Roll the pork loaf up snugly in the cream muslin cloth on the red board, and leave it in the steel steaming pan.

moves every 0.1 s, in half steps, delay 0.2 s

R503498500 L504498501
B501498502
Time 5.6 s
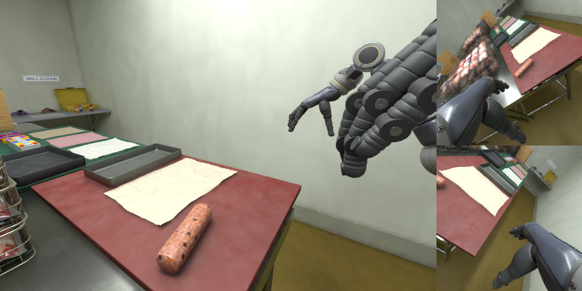C518 R574536404500600500415500553096t515488623i521606624m504606625r487607622l472604602e636539354 L541512279500600500585500447096t515512623i521394624m504394625r487393622l472396602e596510215

B505492507
R503500503 B510485515
L502498507 B514477522
B519469529
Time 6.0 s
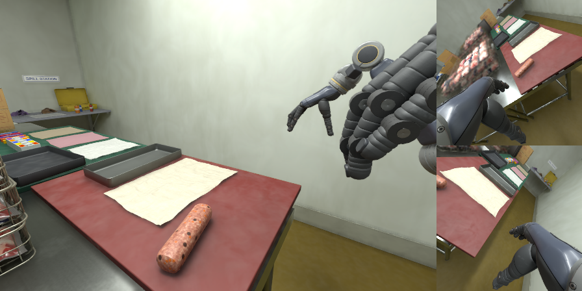C518 R573535404500600500414500552096t515488623i521606624m504606625r487607622l472604602e635539355 L542512279500600500586500448096t515512623i521394624m504394625r487393622l472396602e597510216

B523463535
B527458541
B531453545
B534449549
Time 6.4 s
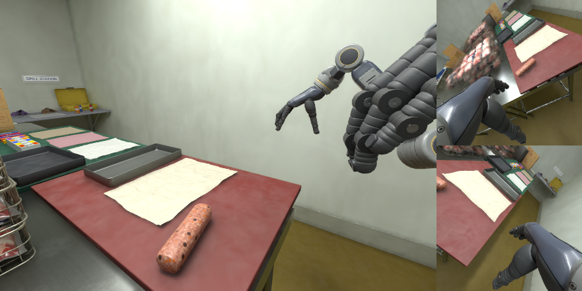C518 R566536409500600500411500545096t515488623i521606624m504606625r487607622l472604602e631539365 L544512282500600500589500455096t515512623i521394624m504394625r487393622l472396602e604510223

B536446553
B537444555
B538443556
B538443556
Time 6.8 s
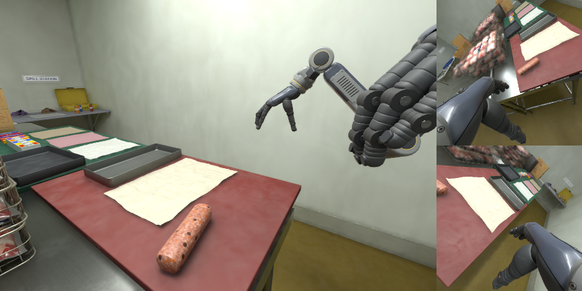C518 R548536417500600500404500529096t515488623i521606624m504606625r487607622l472604602e622539382 L548512289500600500596500471096t515512623i521394624m504394625r487393622l472396602e616510238

B538443556
B537445554
B535448551
B532451547
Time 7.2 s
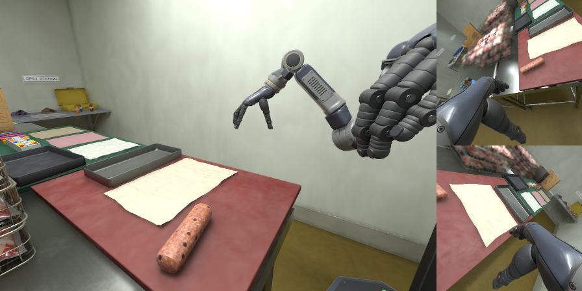C518 R529536422500600500401500513096t515488623i521606624m504606625r487607622l472604602e608539400 L551512295500600500599500488096t515512623i521394624m504394625r487393622l472396602e627510257

B529455543
B525461538
B521467532
B516474525
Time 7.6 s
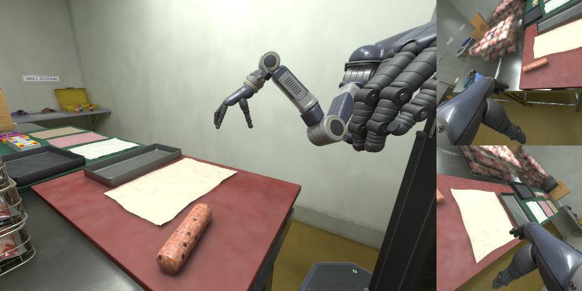C518 R513536424500600500400500499096t515488623i521606624m504606625r487607622l472604602e593539414 L553512302500600500600500501096t515512623i521394624m504394625r487393622l472396602e634510275

B512481519
B507489511
B503495505
B501496504
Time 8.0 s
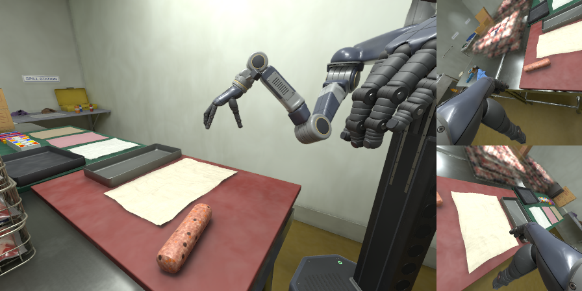C518 R505536424500600500400500491096t515488623i521606624m504606625r487607622l472604602e585539420 L553512304500600500600500509096t515512623i521394624m504394625r487393622l472396602e636510285

B503490508
B506482515
B509475521
B511469526
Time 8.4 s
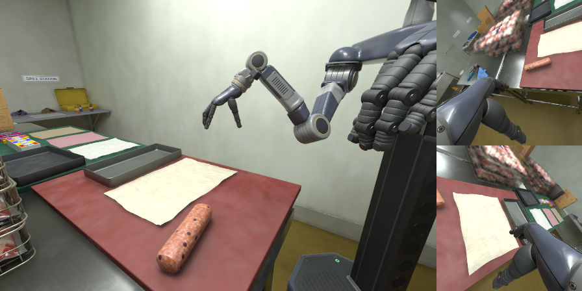C518 R505535422500600500401500489096t515488623i521606624m504606625r487607622l472604602e583539421 L555512304500600501599500511096t515512623i521394624m504394625r487393622l472396602e637510287

B513463531
B515458536
B517453541
B519448545
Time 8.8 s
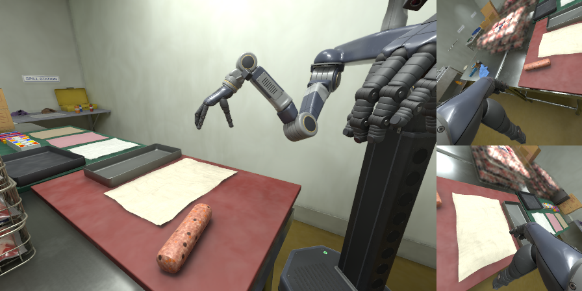C518 R498536425500600500402500483096t515488623i521606624m504606625r487607622l472604602e577539429 L557512310500600500598500517096t515512623i521394624m504394625r487393622l472396602e640510299

B521444549
B523441551
B524438554
B525435556
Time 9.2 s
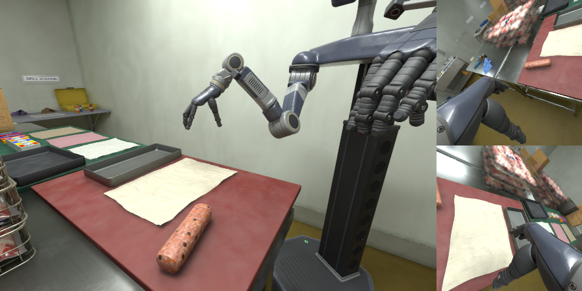C518 R486536424500600500405500467096t515488623i521606624m504606625r487607622l472604602e565539439 L562512321500600500595500533096t515512623i521394624m504394625r487393622l472396602e646510320

B526434558
B526433558
B526433558
B526434557
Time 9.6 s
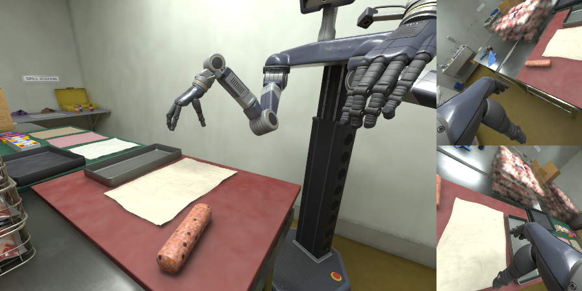C518 R472536422500600500412500452096t515488623i521606624m504606625r487607622l472604602e548539450 L564512333500600500587500548096t515512623i521394624m504394625r487393622l472396602e647510346

B525435556
B524437555
B523439553
B522443550
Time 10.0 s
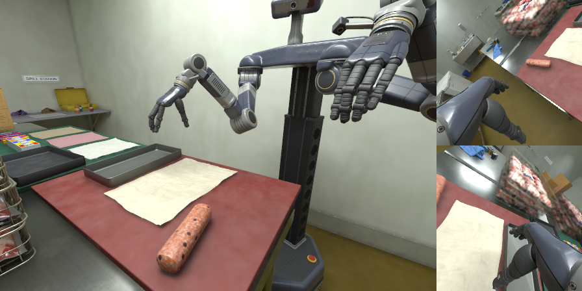C518 R460536419500600500421500439096t515488623i521606624m504606625r487607622l472604602e528539459 L565512344500600500579500561096t515512623i521394624m504394625r487393622l472396602e644510373

B520447546
B518451542
B516456538
B514461534
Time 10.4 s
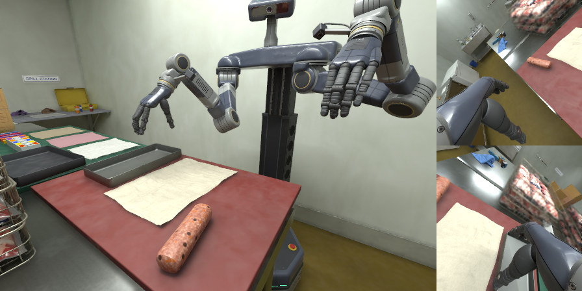C518 R448536412500600500432500426096t515488623i521606624m504606625r487607622l472604602e510539463 L564512357500600500568500574096t515512623i521394624m504394625r487393622l472396602e638510397

B512467528
B509474523
B507481517
B504487511
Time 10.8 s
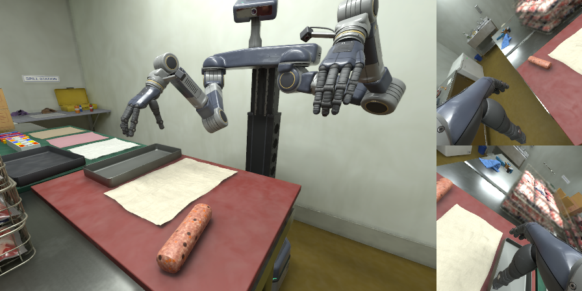C518 R441536408500600500440500420096t515488623i521606624m504606625r487607622l472604602e498539464 L562512364500600500560500580096t515512623i521394624m504394625r487393622l472396602e632510412

B502493505
hold
hold
hold
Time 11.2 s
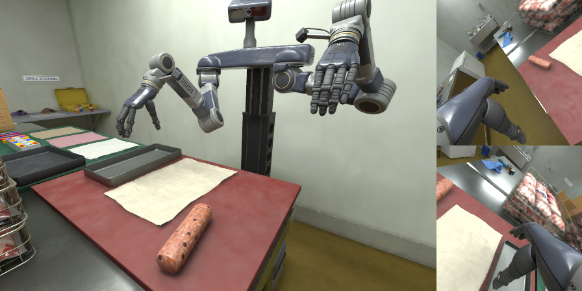C518 R439536407500600500442500419096t515488623i521606624m504606625r487607622l472604602e493539465 L561512366500600500558500582096t515512623i521394624m504394625r487393622l472396602e629510417

hold
hold
hold
hold
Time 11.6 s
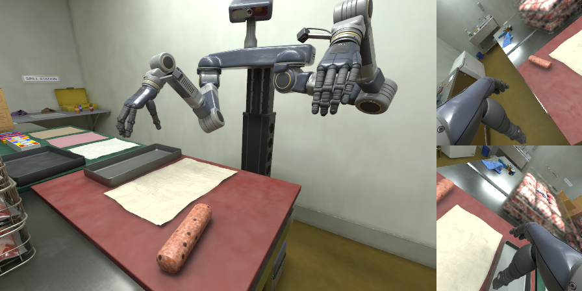C518 R440536406500600500442500419096t515488623i521606624m504606625r487607622l472604602e493539465 L562512366500600500558500582096t515512623i521394624m504394625r487393622l472396602e629510417

hold
L483510496497508500500t500499500i500501500m500502500r500502500l500501501
L462522489494518498500t500490501i500510501m500510500r500510500l500507504
L444534482493526496500t500488501i500513501m500512500r500512500l500508504
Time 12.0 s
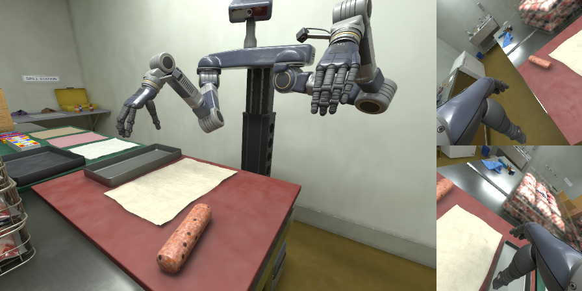C518 R440536407500600500442500419096t515488623i521606624m504606625r487607622l472604602e493539465 L562512366500600500558500581096t515512623i521394624m504394625r487393622l472396602e629510417

L434540479491530498500t500493501i500511501m500512500r500512500l501508504
L430542478491532498500t500494500i500505500m500505500r500505500l500502501
L431544479490532497500i500501500m499500500r500503500l500504502e467520477
L433544478490534497500t500486500i500505500m500502500l500503501
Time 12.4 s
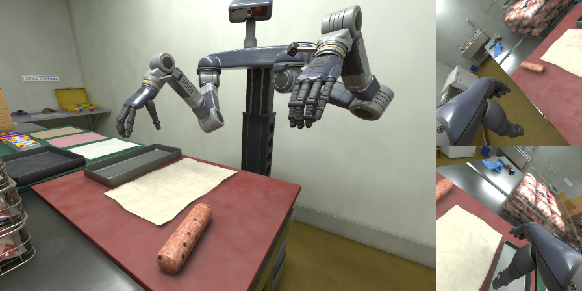C518 R439536406500600500442500419096t515488623i521606624m504606625r487607622l472604602e493539465 L549520361501600495574503568078t515501624i521408626m504408625r488407622l472405607e624515413

L431544476488534498500t500496500i500502500m500502500
L430544478490534499500t500502500i500500499
L430544478491532498500i500498500
L430544478490532497500l500501500
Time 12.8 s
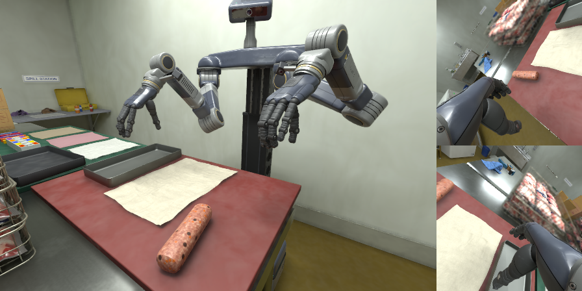C518 R440536407500600500442500419096t515488623i521606624m504606625r487607622l472604602e493539465 L534531355501599487588505546067t515492625i521412626m504409625r488409622l472408608e615519407

L430544478490534497500e453508479
L431544476488534498500l500499500e450506479
L433544478490532499500l500499500e449506481
L433544478491532498500
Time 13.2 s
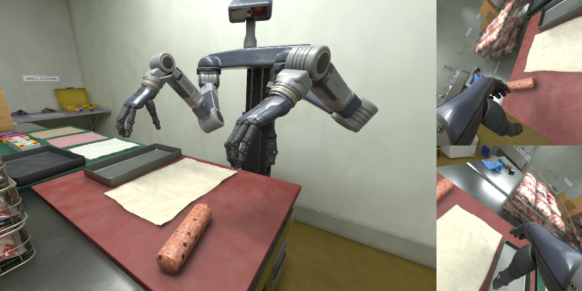C518 R440536406500600500442500419096t515488623i521606624m504606625r487607622l472604602e493539465 L518540349500598480597505522072t515497624i521410626m504409625r488409622l472409608e605522402

L431542476490534497500
L431544476488534498500
L431544476488534498500
L434542479491532498500
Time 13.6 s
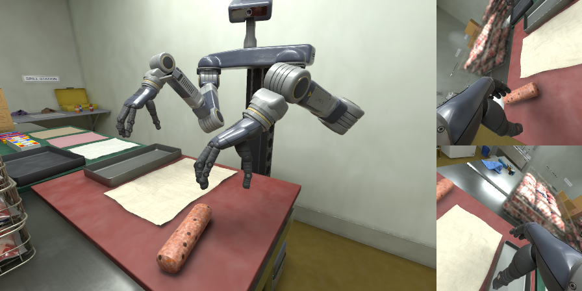C518 R440536406500600500442500419096t515488623i521606624m504606625r487607622l472604602e493539465 L503551343496597474600503497072t515497624i521410626m504409625r488409622l472408608e592523398

L439536480491530498500
L452530483491524498500
L465522489493518499500
L483510496
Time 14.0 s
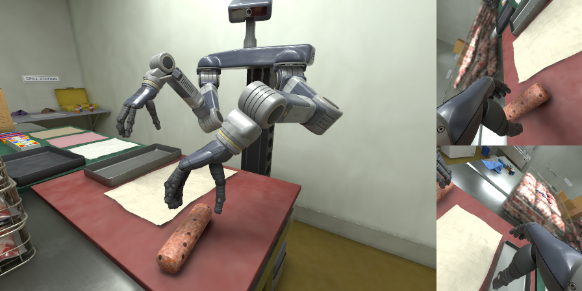C518 R439536406500600500442500419096t515488623i521606624m504606625r487607622l472604602e493539465 L489560338491595470596501474072t515497624i521410626m504409625r488409622l472408608e575522395

hold
hold
hold
L499498504
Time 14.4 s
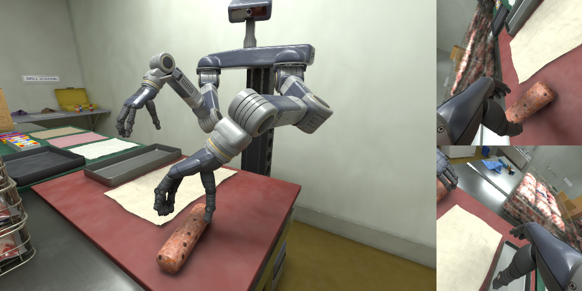C518 R440536407500600500442500419096t515488623i521606624m504606625r487607622l472604602e493539465 L485562336489594469595500468072t515497624i521410626m504409625r488409622l472408608e568521395

hold
L498496506
hold
L501496506
hold
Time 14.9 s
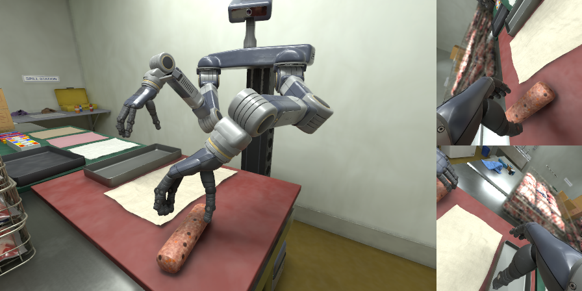C518 R440536406500600500442500419096t515488623i521606624m504606625r487607622l472604602e493539465 L485562336489594469595500468072t515497624i521410626m504409625r488409622l472408608e569521395

hold
hold
L502516504500502500500
L503534505
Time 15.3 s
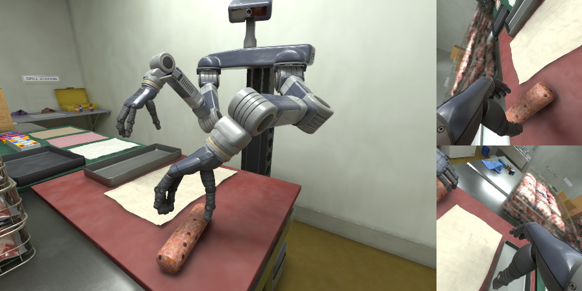C518 R440536406500600500442500419096t515488623i521606624m504606625r487607622l472604602e493539465 L485562337489594469595500468072t515497624i521410626m504409625r488409622l472408608e569521395

L502544504498502499500
L499544504
L499540504e493510505
L502532504
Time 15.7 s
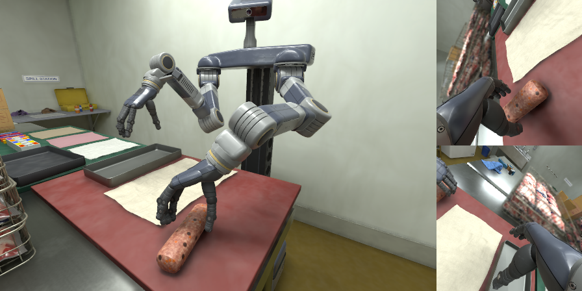C518 R440536406500600500442500419096t515488623i521606624m504606625r487607622l472604602e493539465 L486568337489594469594500467072t515497624i521410626m504409625r488409622l472408608e568524396

L502516501499500502500
L500504503
hold
Lt500496500i500503500m500504500r500504500l500507501
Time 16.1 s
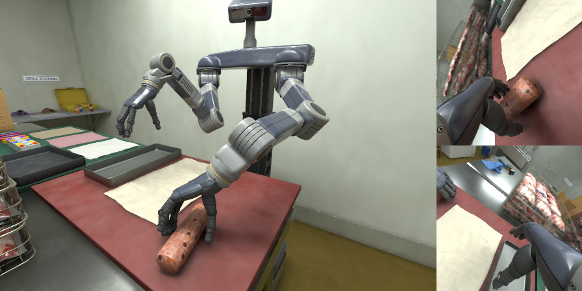C518 R440536406500600500442500419096t515488623i521606624m504606625r487607622l472604602e493539465 L486575337489594468594500467072t515497624i521410626m504409625r488409622l472408608e568526397

Lt500495500i500504500m500505500r500505500l500508501
Li500504500m500505500r500505500l500507501
Lt500496500i500504500m500505500r500505500l500505500
Lt500496500i500504500m500505500r500505500l500505500
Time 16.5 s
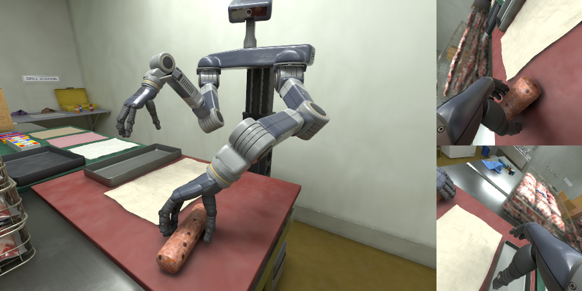C518 R440536407500600500442500419096t515488623i521606624m504606625r487607622l472604602e493539465 L486575337489594468594500467066t515494624i521412626m504413625r488412622l472414609e568526397

Lt500496500i500504500m500505500r500505500l500504500
Lt500496500i500504500m500505500r500505500l500505500
Lt500496500i500505500m500505500r500505500l500505500
Lt500496500i500505500m500505500r500505500l500505500
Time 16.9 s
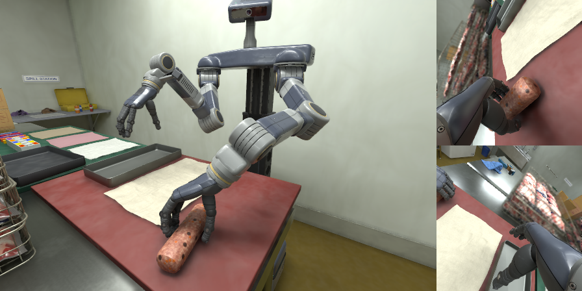C518 R440536406500600500442500419096t515488623i521606624m504606625r487607622l472604602e493539465 L486575337489594468594500467055t515489624i521418626m504420625r488419622l472421609e568526397

Lt500496500i500505500m500500499r500505500l500505500
Lt500496500i500506500m500499500r500505500l500505500
Lt500501500i500506500r499500500l500505500
Lt500498499i500501499r500501500l500498500
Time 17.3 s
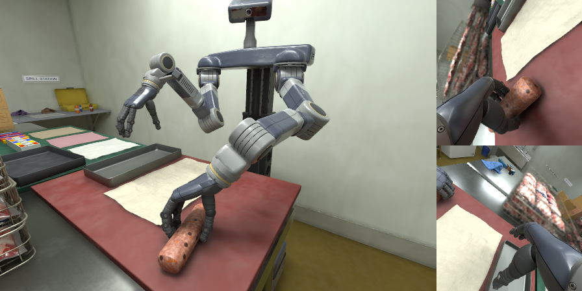C518 R440536407500600500442500419096t515488623i521606624m504606625r487607622l472604602e493539465 L486575337489594468594500467047t515485625i521424626m504423625r488424622l472428609e568526397

Lt500493499i500502499m500502500
Lt500487498i500503499m500503499r500502500
Li500505499m500503499
Lt500488498i500507499m500503499r500503499l500501500
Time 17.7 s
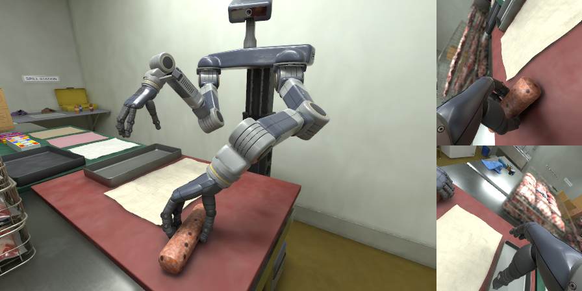C518 R440536406500600500442500419096t515488623i521606624m504606625r487607622l472604602e493539465 L486575337489594468594500467045t515484624i521425625m504423625r487425622l472427609e568526397

Lt500489499
Li500507499m500503500
hold
Lt500490499i500508499m500503500l500502500
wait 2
Lt500490498i500508499m500504499r500502500l500502500
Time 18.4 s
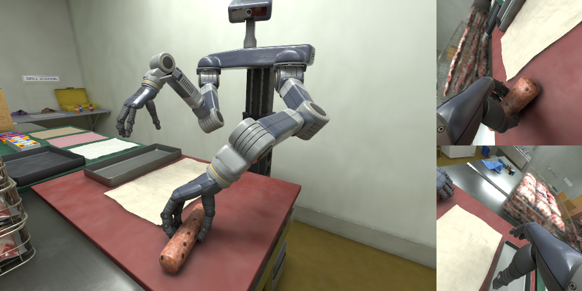C518 R440536406500600500442500419096t515488623i521606624m504606625r487607622l472604602e493539465 L486575337489594468594500467038t516480624i521427625m504426625r487426621l472428609e568526397

L502498504
hold
Li499507499r500503500
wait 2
R498502512t500508501i500492501m500492500r500492500l500494503 L498476512
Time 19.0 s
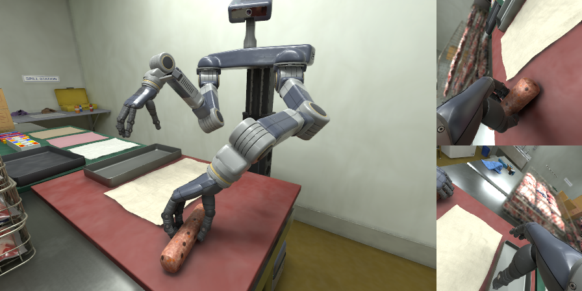C518 R440536406500600500442500419096t515488623i521606624m504606625r487607622l472604602e493539465 L486575337489594468594500467034t515478624i521430625m504428625r487428622l472431609e568526397

R497504519499498502500t500512501i500488501m500488500r500488500l500491505 L496456520500498500500t501490499i500507499m500503500r501503499l501501500
R497506526t500512501i500487500m500488500r500488500 L490446534500490500500
R497508529497498500500t500512500i500489500m500488500r500488500l501494503 L487452547500480500500
R496510533496496502500t500512500i500488500m500488500r500488500l501491503 L486468551500472500500t500489497r500501500l500501500
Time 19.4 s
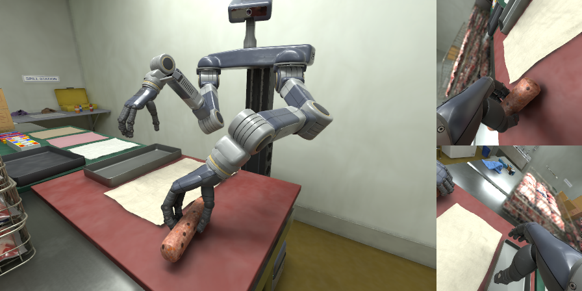C518 R439536408500600500442500418087t515496624i521597626m504599625r488599622l472599605e493540465 L485571338489594468595500467034t516478624i521430625m504429625r487429621l472432609e570526397

R494512539496496502500t500512500i500488500m500488500r500488500l501489502 L486482551500466500500
R493514543496496502500t500503500i500499500m500499500r500494500l500492501 L485492550500464500500e517502501
R491516545496496502500t501514499i500494500m500497500r500495500l499493499 L485496550500466500500e510498501
R492516548496496502500t500503500i500497500m500495500r500497500l499498499 L486496548500466500500
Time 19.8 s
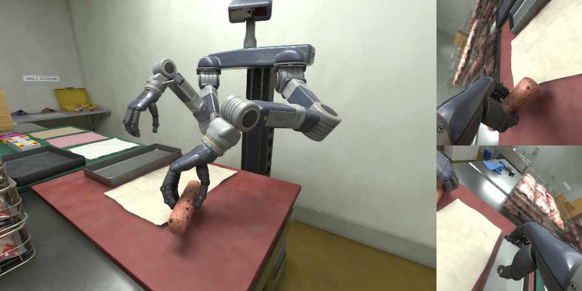C518 R438539416498600497445497417054t515512625i521580625m504582625r488582622l473585610e493545469 L483565349497594466599500490033t516478624i521430626m504429625r488429621l473433609e577527398

R493516549496496502500t500502500m500495500l500498500 L486496548500464500500
R492516550496496502500t500504500i500497500m500499500 L486496548500464500500
R492516550497496503500t500499500i500499500m500499500 L486496548502464501500
R493516549497496503500 L486498548502464501500
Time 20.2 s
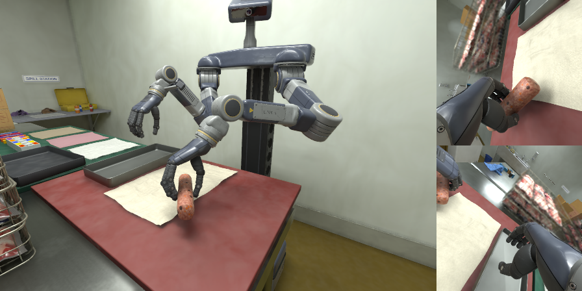C518 R437542424497600494447493415046t515517624i521578625m504579625r488579622l472581609e493551475 L480565358505594466599500513033t516477624i521430626m504429625r488429621l473433609e578528398

R493516549496496502500i500501500 L487498547501464498500
R492518548496496502500 L487496547501464498500t499490498i500507498r500502500e459498499
R492518548496496502500 L486496545500464500500e457496501
R493516549496496502500 L486496545500464500500
